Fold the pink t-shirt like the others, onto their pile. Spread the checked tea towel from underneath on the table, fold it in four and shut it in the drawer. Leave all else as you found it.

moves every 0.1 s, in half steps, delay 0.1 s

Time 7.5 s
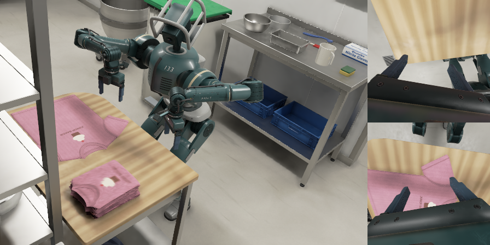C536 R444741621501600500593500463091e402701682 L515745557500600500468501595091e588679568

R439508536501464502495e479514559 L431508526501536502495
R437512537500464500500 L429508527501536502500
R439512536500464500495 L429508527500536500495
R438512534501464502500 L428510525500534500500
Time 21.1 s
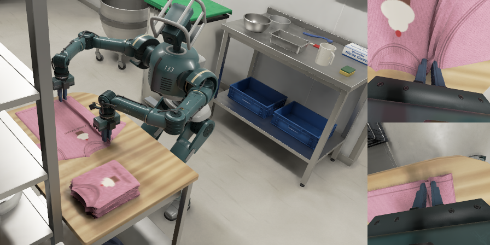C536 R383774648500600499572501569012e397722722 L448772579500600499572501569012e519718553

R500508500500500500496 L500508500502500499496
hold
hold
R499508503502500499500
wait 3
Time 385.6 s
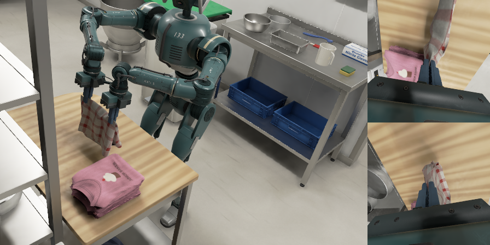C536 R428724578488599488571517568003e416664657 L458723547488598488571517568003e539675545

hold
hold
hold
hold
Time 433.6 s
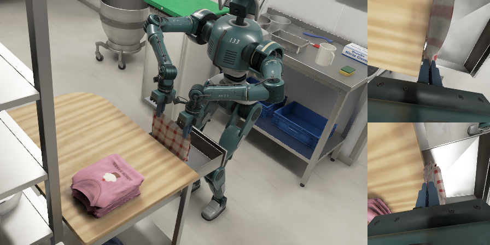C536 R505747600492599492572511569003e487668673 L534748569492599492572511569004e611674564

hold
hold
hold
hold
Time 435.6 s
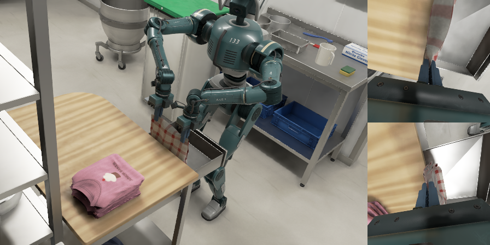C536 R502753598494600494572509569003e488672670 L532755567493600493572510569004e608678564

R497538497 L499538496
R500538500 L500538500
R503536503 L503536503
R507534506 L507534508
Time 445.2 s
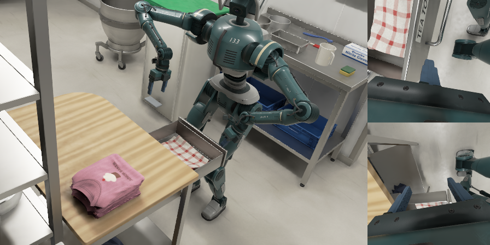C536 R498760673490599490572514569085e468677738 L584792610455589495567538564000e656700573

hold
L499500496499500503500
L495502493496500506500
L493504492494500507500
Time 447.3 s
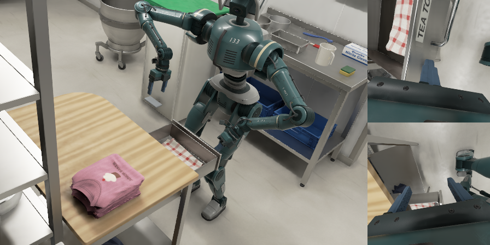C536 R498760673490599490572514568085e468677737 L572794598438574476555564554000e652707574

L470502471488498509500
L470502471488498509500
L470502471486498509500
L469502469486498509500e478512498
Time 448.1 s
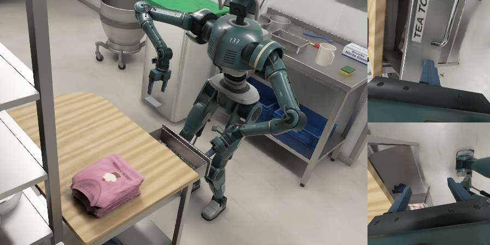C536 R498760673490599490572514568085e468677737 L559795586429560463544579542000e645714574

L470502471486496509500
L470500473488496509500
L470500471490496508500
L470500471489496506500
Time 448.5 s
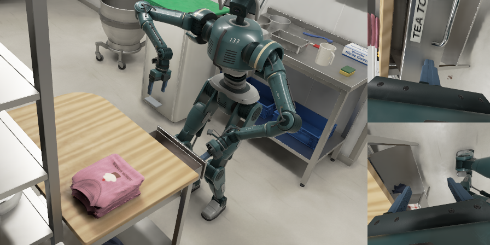C536 R498760673490599490572514568085e468677737 L553795581427551455537585536000e641717575

L470502471489494506500e472512500
L472502472489496506500
L472502472491496505500
L472502472493496505500
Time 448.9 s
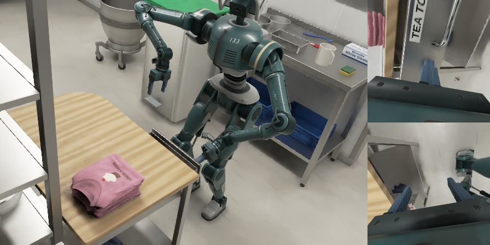C536 R498760673490599490572514568085e468677737 L547795575426544450532590531000e636720575

L472502472495496504500
L470502473495496504500
L470502471493496505500
L472502472493496503500
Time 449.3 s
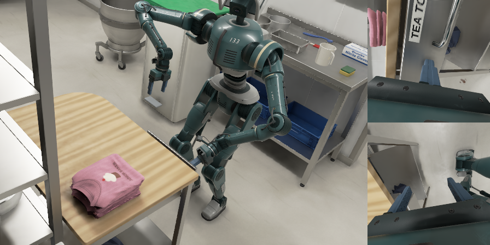C536 R498760673490599490572514568085e468677737 L541795569426539445528592528000e632722576

L472504472494496502500
L470502473496496501500e472504500
L470504473497498503500e472504500
L473502474497498503500
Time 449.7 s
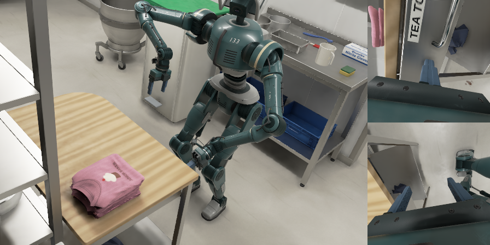C536 R498761673490599491572514568085e468677737 L535795563427536442526593525000e626724576

L477502479498498501500
L483500483498498501500
L490500491
hold
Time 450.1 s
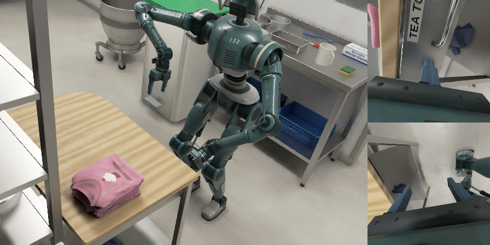C536 R498760673490599490572514568085e468677738 L531795559427533440524594523000e623725577

hold
L497500499
L494502496498498501500
L491502493
L491502493499500503500
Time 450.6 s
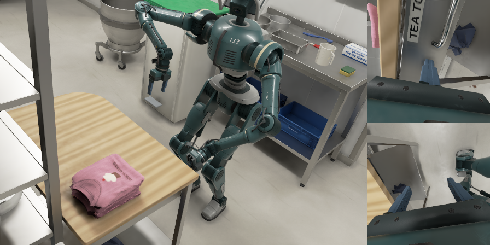C536 R498760673490599490572514568085e468677738 L530795558428532439523595523000e622725577

L491502493497500503500
L490502491
L490502491498500501500
L490502491499500503500
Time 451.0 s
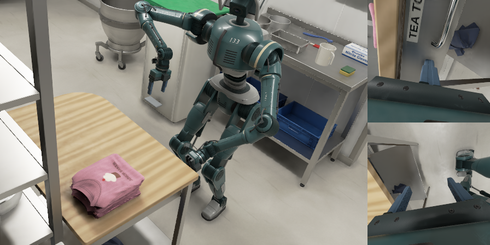C536 R498760673490599490572514568085e468677738 L528795557427530439522595521000e621726578

L490504491497498503500
L490504491
L493502492498500501500
L490502491
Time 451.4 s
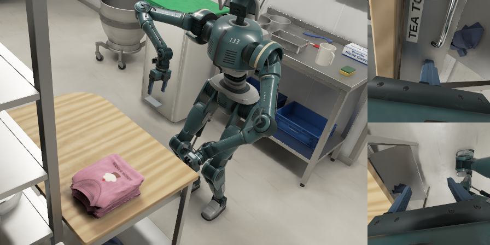C536 R498760673490599490572514568085e468677738 L527796555427528437520596519000e620727579

R499502498
L490502491500500500500
hold
hold
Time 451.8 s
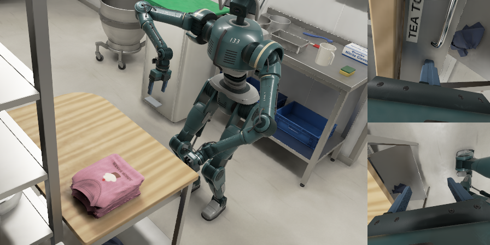C536 R499761673490599490572514568085e468677737 L527796555427527437519596518000e620728579

L503500501502500499510
L516496515503500497522
L535490536506500493500e531482486
L549482550509500490526e540474483
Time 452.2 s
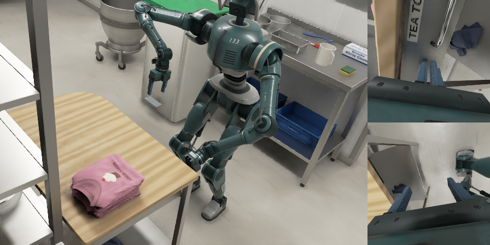C536 R498761673490599491572514568085e468677737 L530795559428530438521595521017e623726578

L553478555512500487500e547472482
L553474555514500486519e548470484
L551470556515500484500e541468485
L548464554516500481513
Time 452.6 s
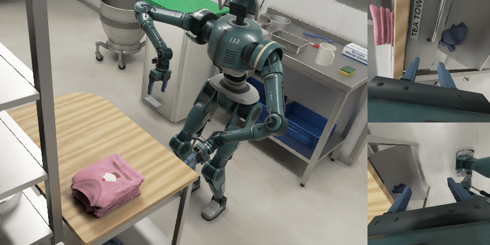C536 R498761673490599490572514568085e468677737 L543788572432545442532589532049e632720575

L544462554519498476500
L541458553522498474512
L539456554524498474500
L541454553524498472509
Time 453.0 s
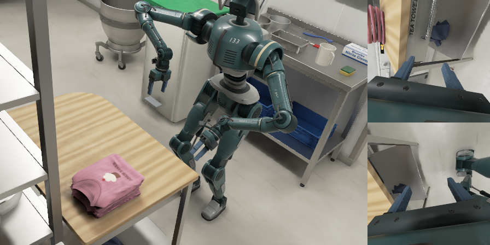C536 R498761673490599491572514568085e468677737 L552780583443566450547575546070e638713572

L539452554524498472500e503462484
L539452552525498471504
L538452550525498469500
L537450548525500469505
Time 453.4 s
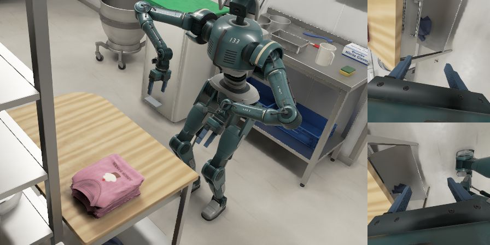C536 R498761673490599491572514568085e468677737 L559771593458582461559558557078e639705569

L533448547525500471500
L531450544524500472500
L524458536521500475500
L518468525514500482500
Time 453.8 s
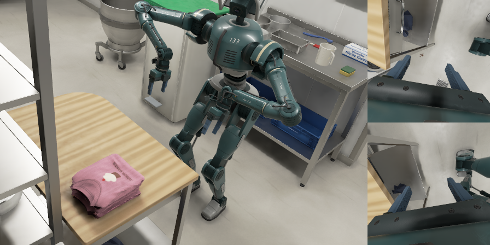C536 R498761673490599491572514568085e468677737 L565761602475594476568535565083e636699566

L509484514509500490500
L502494506503500497503
hold
hold
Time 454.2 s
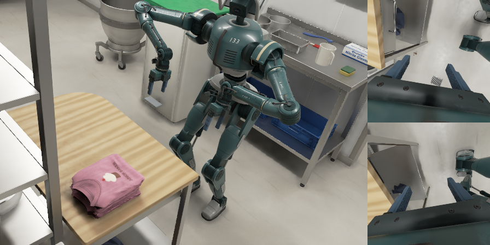C536 R498761673490599491572514568085e468677737 L566758604479595479569530566086e635698566

hold
hold
hold
hold
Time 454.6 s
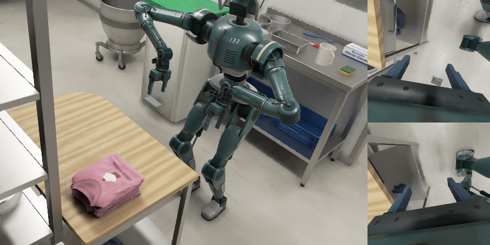C536 R498761673490599490572514568085e468677737 L566758604479595479569530566086e635698566

hold
hold
hold
hold
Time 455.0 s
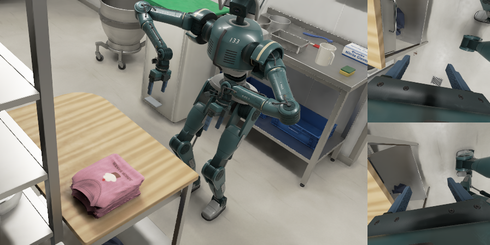C536 R498761673490599490572514568085e468677737 L566759604479595479569530566086e635698566

done
